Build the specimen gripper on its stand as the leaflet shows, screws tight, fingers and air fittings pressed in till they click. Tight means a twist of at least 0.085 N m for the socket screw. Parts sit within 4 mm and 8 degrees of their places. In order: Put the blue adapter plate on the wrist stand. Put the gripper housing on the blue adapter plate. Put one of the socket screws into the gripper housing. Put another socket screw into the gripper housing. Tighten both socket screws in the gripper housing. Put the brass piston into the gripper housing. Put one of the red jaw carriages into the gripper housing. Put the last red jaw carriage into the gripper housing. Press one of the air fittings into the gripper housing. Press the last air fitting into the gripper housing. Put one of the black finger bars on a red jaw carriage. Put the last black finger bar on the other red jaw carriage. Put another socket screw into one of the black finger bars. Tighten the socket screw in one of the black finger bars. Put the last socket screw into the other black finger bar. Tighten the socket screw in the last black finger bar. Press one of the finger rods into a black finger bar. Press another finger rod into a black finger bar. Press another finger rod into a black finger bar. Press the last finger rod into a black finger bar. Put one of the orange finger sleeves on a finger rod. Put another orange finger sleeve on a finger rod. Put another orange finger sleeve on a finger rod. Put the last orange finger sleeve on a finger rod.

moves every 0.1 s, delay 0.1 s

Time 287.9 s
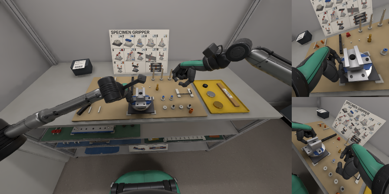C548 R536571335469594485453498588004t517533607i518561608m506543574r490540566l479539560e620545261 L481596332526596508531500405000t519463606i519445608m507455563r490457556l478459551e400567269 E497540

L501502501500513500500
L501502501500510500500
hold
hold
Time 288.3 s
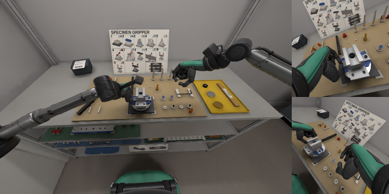C548 R536571335469594485453498588004t517533607i518561608m506543574r490540566l479539560e620545261 L481596332527596505519500402000t519464607i519445608m507455563r490457556l478459551e398565268 E497540

L502502499t501481488i504517488
L502501498t500493496i501507496
Lt500501500i500499500
Lt500502500
Lt500503500i500498500
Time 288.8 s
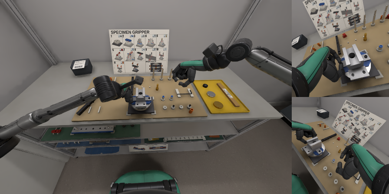C548 R536571335469594485453499588004t517533607i518561608m506543574r490540566l479539560e620545260 L481596331527596505519500402000t519464606i519445608m507455563r490457556l478459551e397565267 E497540

Lt500504500i500498500
Lt500504500i499496500
Lt500502500
L500500500500498500500
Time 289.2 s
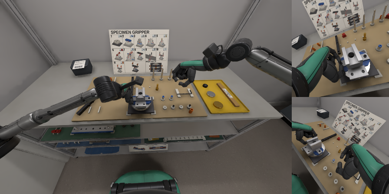C548 R536571335469594485453498588004t517533607i518561608m506543574r490540566l479539560e620545261 L482596331527596505519500402004t519468606i518441608m507455563r490457556l478459551e397566267 E497540

L500500499500489500500t500499500i500499500m500501504r500501502l501502502
L499500498500482500500t499499500m500500506r500503504l501502503
L500499499500486500500m500500506r500502506l501501505
L500499500m500500506r500501504l500501504
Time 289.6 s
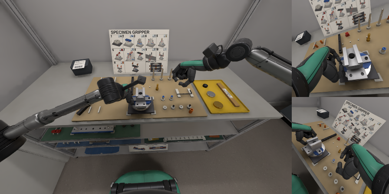C548 R536571335469594485453498588004t517533607i518561608m506543574r490540566l479539560e620545261 L482596331526596509533500405005t519468606i518439608m507456567r490459558l478460553e400568269 E497540

Lm500501504
L499500500m500501503r500500502l500500502
Lm500500502r500500502
Lr500500502l501500502
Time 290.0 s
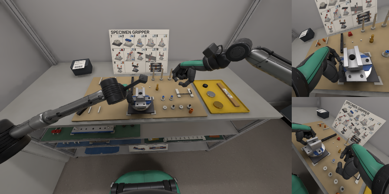C548 R536571335469594485453498588004t517533607i518561608m506543574r490540566l479539560e620545261 L482596331526596510537500407005t518467606i518439608m507457573r490460563l478461557e402568270 E497540

Lt499498500i500503499r500500502l501500502
L500500501t500495500i501506500r500500502
L499500502
Lt500497500i501505500
Lt500499498i500504497
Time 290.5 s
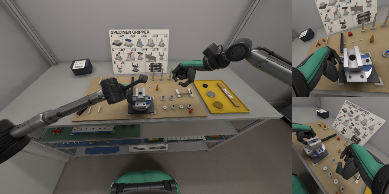C548 R536571335469594485453498588004t517533607i518561608m506543574r490540566l479539560e620545261 L481596331526596510537500407000t518464606i519443608m507457574r490460566l479461560e402568270 E497540

Lt501489493i502512492m500500498r500500498l500500498
Lt503481487i504518486m500500497r500500497
Lt503478485i504520485m500500497r500500497l501500497
Lt503477485i504522484m500500497r500500497
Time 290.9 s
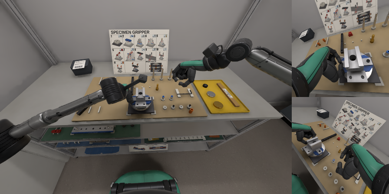C548 R536571335469594485453498588004t517533607i518561608m506543574r490540566l479539560e620545261 L481596331526596510537500407000t518464606i519445607m507456571r490460564l479461558e402568270 E497540

Lt504477484m500500497r500500497l501499497
Li505522483m500500497r500500497
Lm500500497r500500497l500500498
Lm500500497r500499497l500500498
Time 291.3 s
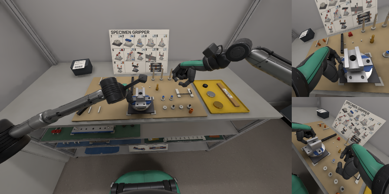C548 R536571335469594485453498588004t517533607i518561608m506543574r490540566l479539560e620545261 L481596332526596510537500407000t517464606i519445608m507456568r490460560l479460555e401568270 E497540

hold
L500502500m500500497r500499498l500499498
hold
hold
Lm500499499r500499499l500499499
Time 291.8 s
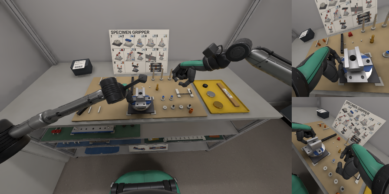C548 R536571335469594485453498588004t517533607i518561608m506543574r490540566l479539560e620545261 L481596332526596510537500407000t517464606i519445608m507456564r490459557l479459552e401568270 E497540

hold
hold
Lr499499499
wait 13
L500502500499507501500
L500502500499512501500e490493496
L500502500500509500500
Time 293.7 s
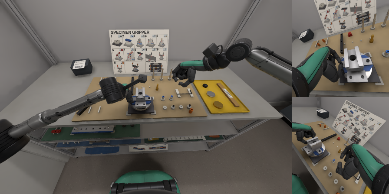C548 R536571335469594485453498588004t517533607i518561608m506543574r490540566l479539560e620545261 L481596332526596509533500406000t518464606i519445608m507455563r490457556l478458551e401568269 E497540

hold
hold
L501502500499507500500
L501502501499513500500
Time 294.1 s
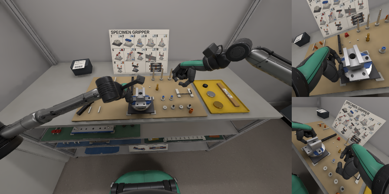C548 R536571335469594485453498588004t517533607i518561608m506543574r490540566l479539560e620545261 L481596332526596507526500403000t518464606i519445608m507455563r490457556l478458551e399566268 E497540

L501502501500510500500
L501502500
hold
hold
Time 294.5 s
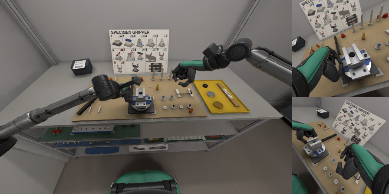C548 R536571335469594485453498588004t517533607i518561608m506543574r490540566l479539560e620545261 L481596332527596504514500401000t519464607i519445608m507455563r490457556l478458551e397565267 E497540

hold
L502502500500503500500
L503502500500506500500
L504502500
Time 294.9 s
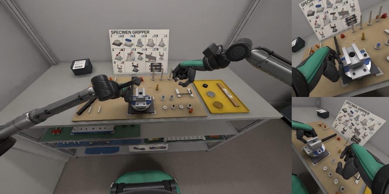C548 R536571335469594485453498588004t517533607i518561608m506543574r490540566l479539560e620545261 L481596332527596504511501401000t519464607i519445608m507455563r490457556l478458551e396565267 E497540

L504502500499502500500
Lt502476482
hold
hold
L505502500500505500500
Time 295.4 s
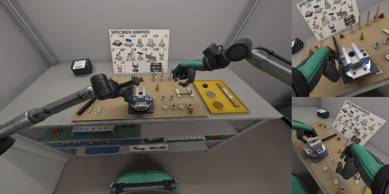C548 R536571335469594485453498588004t517533607i518561608m506543574r490540566l479539560e621545261 L481596332527596502509500400000t519464607i519445608m507455563r490457556l478458551e396564267 E497540

L505502500500508500500
L505502500500506500500
hold
hold
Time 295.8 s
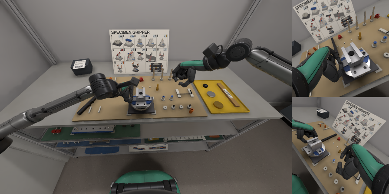C548 R536571335469594485453498588004t517533607i518561608m506543574r490540566l479539560e621545261 L482596332527596501503500400000t519464607i519445608m507455563r490457556l478458551e395564266 E497540

L506502500499506500500
L506502500499510500500
L506502500500508500500
hold
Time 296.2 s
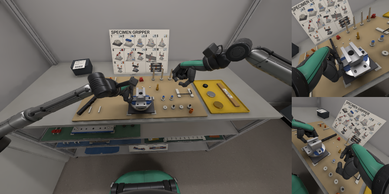C548 R536571335469594485453498588004t517533607i518561608m506543574r490540566l479539560e621545261 L482596332527596499496500400000t519464607i519445608m507455563r490457556l478458551e395563266 E497540

L506502499
hold
hold
L506502499499507500500
L506502499499512500500
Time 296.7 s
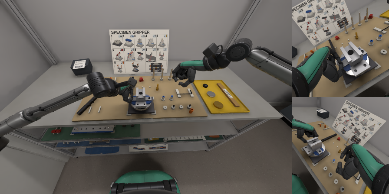C548 R536571335469594485453499588004t517533607i518561608m506543574r490540566l479539560e621545261 L482596332527596499493501400000t519464607i519445608m507455563r490457556l478458551e394563265 E497540

L506502499500509500500
hold
hold
L503502499
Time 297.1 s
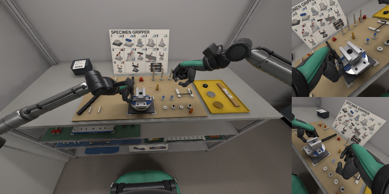C548 R536571335469594485453499588004t517533607i518561608m506543574r490540566l479539560e621545261 L482596332527596496483500401000t520464607i519445608m507455563r490457556l478458551e393562265 E497540

L501502499t500481487i504518488
L501502498t499493496i501507496
L501501497t500501500i500499500
Lt500502500
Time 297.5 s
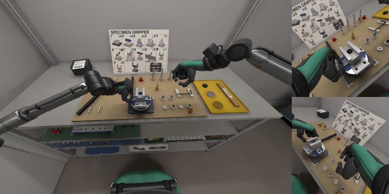C548 R536571335469594485453498588004t517533607i518561608m506543574r490540566l479539560e620545261 L481596332527596496483501402000t519464607i519445609m507455563r490457556l478458551e392562264 E497540

Lt501503500i500498500
Lt501504500i500498500
Lt500504500i499496500
Lt500502500
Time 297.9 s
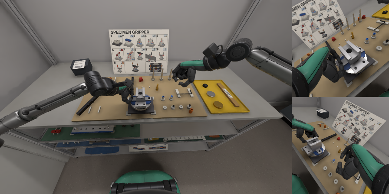C548 R536571335469594485453498588004t517533607i518561608m506543574r490540566l479539560e620545261 L481596331527596495482500402004t520467606i518442609m507455563r490457556l478458551e392562264 E497540

Li500497499
R499501500 L500498500
R492505499500498499500 L498491500t499500500i500499500m500501502r500501502l500501501
R483509498500497498500 L494482500t499499500m500501506r500501504l501502503e495489501
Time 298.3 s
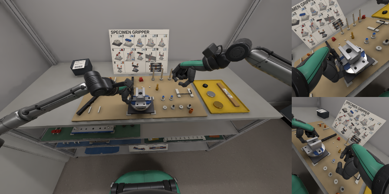C548 R535572335469594485453499588004t517533607i518561608m506543574r490540566l479539560e620545261 L481596331527596495482500402007t520468606i518439608m507455563r490457556l478458551e392562264 E497540

R473515498501497498500 L483473501t498499500m500502507l501502506
R464520497501496498500 L473468502i500501500m500501507r500501506l500500504
R459523496501495498500 L467468506499503499500t499499500m499500505l500500502
R458523496501495498500e479514522 L464470512499506497500m499499504r500501505l500500502
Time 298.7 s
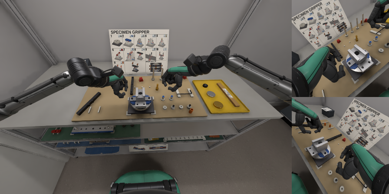C548 R523579333473595484448500585004t517533607i518561608m506543574r490540566l479539560e615550267 L473584332527596495482500402005t518468606i518439608m507458571r490459562l478460556e388556262 E497540

R459523497502495498500 L464473516499507496500m500499502r500500502
R463521497502495498500 L466476517499506496500r500500502
R475520497501497499500 L474482514499505497500l501500501
R488516498 L482487510499503498500
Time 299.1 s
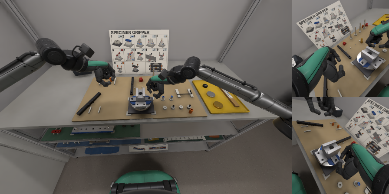C548 R507589332477596484441500581004t517533607i518561608m506543574r490540566l479539560e605556277 L458573339532594491473500404004t518467607i518439608m506457574r490460565l478460558e383550257 E497540

R496509499 L491493504500502499500l500500501
hold
hold
R500500500500499500500
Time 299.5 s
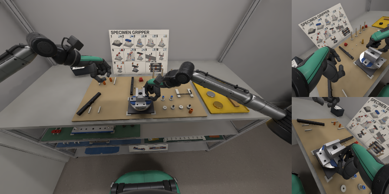C548 R505592332477596484441499581004t517533607i518561608m506543574r490540566l479539560e603559278 L455570340533594490470501405004t518467606i518439608m507457574r490460566l478460559e382549257 E497540

hold
R500499500
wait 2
R500501499
R500502499
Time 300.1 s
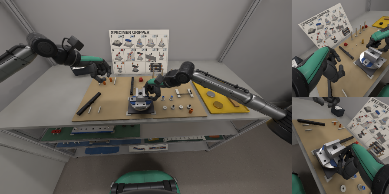C548 R505592332477596484441499580004t517533607i518561608m506543574r490540566l479539560e603559278 L455570340533594490470501405004t518467606i518439608m507457574r490460566l478460559e382549257 E497540

R500504500
R500505500
R500505500
R500503500t500502500i500497500
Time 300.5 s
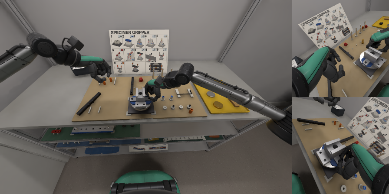C548 R505594332477596484441499580004t517533607i518561608m506543574r490540566l479539560e603559277 L455570340533594490470501405004t518467606i518439608m507457574r490460566l478460559e382549257 E497540

R499501500t500504500i500495500
R499500501t500504500
Ri500495500
Rt500497500i500495500
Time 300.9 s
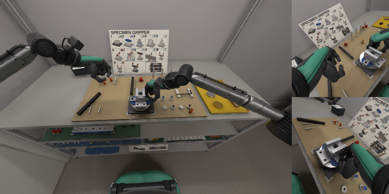C548 R505595332477596484441499580000t517536607i518557608m506543574r490540566l479539560e603560277 L455570340533594490470501405004t518467606i518439608m507457574r490460566l478460559e382549257 E497540

Rt500498499i500499499
Rt501508495i502492494m500500498r500500499l500500499
Rt503518489i504484488m500500497r500500497l500500497
Rt503522486i504480485m500500497l501500497
Ri505480485m500500497r500500497
